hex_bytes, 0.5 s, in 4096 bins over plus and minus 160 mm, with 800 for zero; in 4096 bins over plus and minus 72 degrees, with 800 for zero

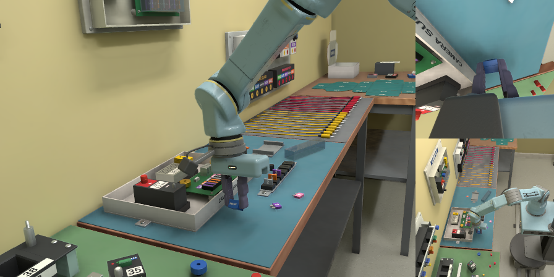R 27 311 672, 4 99 -12, 78 -11 -62, 21. Base. Camera 342, -2 27 96, 100 6 0

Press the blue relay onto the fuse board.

8448768117D15F8738FFF800800800
